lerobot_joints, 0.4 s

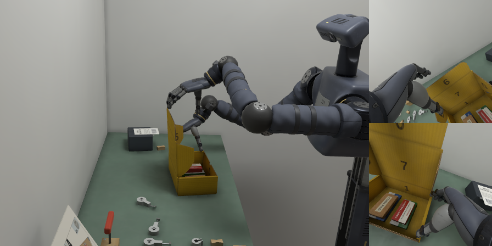R joints 26 29 -13 97 50 -75 20, 581 -200 935, -7 42 -90, 99 12 -2, 96, tips 19 -10 124, 24 103 125, 4 101 125, -12 102 121, -27 100 104. L joints 91 10 -74 91 40 -96 75, 608 -38 1174, 24 0 -97, -97 -7 -24, 94, tips 15 8 124, 21 -100 126, 4 -103 126, -12 -102 122, -28 -102 104. Torso joints 739. Base. Camera 647 1471 1678, -3 -94 -35, -100 1 4
{"right_j1.pos": 26.4, "right_j2.pos": 28.8, "right_j3.pos": -13.2, "right_j4.pos": 97.2, "right_j5.pos": 49.7, "right_j6.pos": -75.2, "right_j7.pos": 20.0, "right_grip.pos": 100, "right_thumb_x.pos": 18.7, "right_thumb_y.pos": -9.5, "right_thumb_z.pos": 123.9, "right_index_x.pos": 23.6, "right_index_y.pos": 102.6, "right_index_z.pos": 125.2, "right_middle_x.pos": 4.2, "right_middle_y.pos": 100.7, "right_middle_z.pos": 125.3, "right_ring_x.pos": -12.0, "right_ring_y.pos": 102.4, "right_ring_z.pos": 121.3, "right_little_x.pos": -27.4, "right_little_y.pos": 100.5, "right_little_z.pos": 104.4, "left_j1.pos": 90.7, "left_j2.pos": 9.8, "left_j3.pos": -73.8, "left_j4.pos": 91.0, "left_j5.pos": 40.1, "left_j6.pos": -96.0, "left_j7.pos": 75.5, "left_grip.pos": 98, "left_thumb_x.pos": 14.6, "left_thumb_y.pos": 8.0, "left_thumb_z.pos": 124.2, "left_index_x.pos": 20.6, "left_index_y.pos": -99.7, "left_index_z.pos": 126.1, "left_middle_x.pos": 4.0, "left_middle_y.pos": -102.6, "left_middle_z.pos": 125.5, "left_ring_x.pos": -12.3, "left_ring_y.pos": -102.2, "left_ring_z.pos": 122.0, "left_little_x.pos": -27.6, "left_little_y.pos": -101.8, "left_little_z.pos": 103.6, "t1.pos": 738.6, "forward.pos": 0.0, "left.pos": 0.0, "turn_left.pos": 0.0}

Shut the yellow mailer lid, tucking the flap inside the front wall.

{"right_j1.pos": 26.0, "right_j2.pos": 28.3, "right_j3.pos": -13.9, "right_j4.pos": 95.8, "right_j5.pos": 49.0, "right_j6.pos": -74.7, "right_j7.pos": 19.5, "right_grip.pos": 84, "right_thumb_x.pos": 14.7, "right_thumb_y.pos": -5.8, "right_thumb_z.pos": 125.1, "right_index_x.pos": 21.3, "right_index_y.pos": 100.0, "right_index_z.pos": 125.7, "right_middle_x.pos": 3.9, "right_middle_y.pos": 101.7, "right_middle_z.pos": 125.3, "right_ring_x.pos": -12.1, "right_ring_y.pos": 102.4, "right_ring_z.pos": 121.3, "right_little_x.pos": -27.7, "right_little_y.pos": 102.1, "right_little_z.pos": 104.1, "left_j1.pos": 91.8, "left_j2.pos": 7.6, "left_j3.pos": -74.2, "left_j4.pos": 87.2, "left_j5.pos": 40.1, "left_j6.pos": -96.2, "left_j7.pos": 74.1, "left_grip.pos": 99, "left_thumb_x.pos": 14.6, "left_thumb_y.pos": 8.0, "left_thumb_z.pos": 124.3, "left_index_x.pos": 20.7, "left_index_y.pos": -102.3, "left_index_z.pos": 125.2, "left_middle_x.pos": 3.9, "left_middle_y.pos": -102.7, "left_middle_z.pos": 125.5, "left_ring_x.pos": -12.3, "left_ring_y.pos": -102.3, "left_ring_z.pos": 121.9, "left_little_x.pos": -27.6, "left_little_y.pos": -101.9, "left_little_z.pos": 103.5, "t1.pos": 737.9, "forward.pos": 0.0, "left.pos": 0.0, "turn_left.pos": 0.0}
